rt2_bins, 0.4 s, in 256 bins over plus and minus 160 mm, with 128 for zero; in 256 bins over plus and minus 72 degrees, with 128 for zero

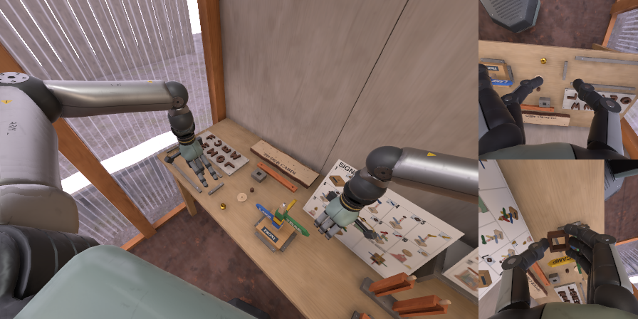R 480 -153 235, -4 4 -100, -80 60 6, 29, tips 0 -23 145, 23 18 145, 0 24 147, -23 19 146. L 501 369 282, -2 -3 -100, 40 91 -4, 48, tips 0 34 145, 23 -102 129, 0 -32 147, -23 -102 129. Base. Camera 130 31 833, 64 26 -73, 37 -93 0

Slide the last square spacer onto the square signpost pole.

0 141 197 169 129 129 141 226 128 128 128 128 128 128 128 128 128 128 128 128 128 129 128 128 128 128 157 128 128 128 128 128 128 128 128 128 128 128 128 128 128 128
